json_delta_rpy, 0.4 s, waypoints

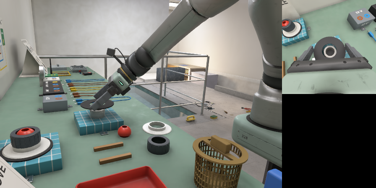R 572 -268 85, 71 -22 -67, -29 -96 0, 108. Camera 711 369 283, -41 -87 -26, -91 42 3

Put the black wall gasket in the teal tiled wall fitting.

{"arm": {"position": {"x": -0.6, "y": -1.2, "z": -2.6}, "rotation": {"roll": -0.1, "pitch": 0.0, "yaw": 0.0}, "grip": 0.93}}
